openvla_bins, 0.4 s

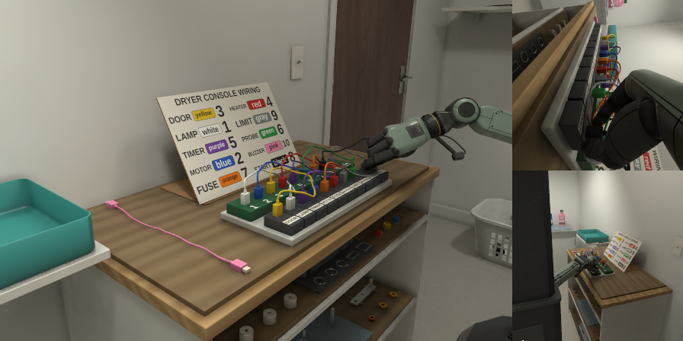R 311 -20 1136, -63 47 62, -69 4 -72, 11, tips 19 35 148, 21 78 150, 8 52 87, -13 48 79. Base. Camera 1267, 0 -95 -32

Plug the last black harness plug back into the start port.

141 120 115 127 124 131 30 129 127 128 128 127 128 128 128 130 128 128 128 128 128 128
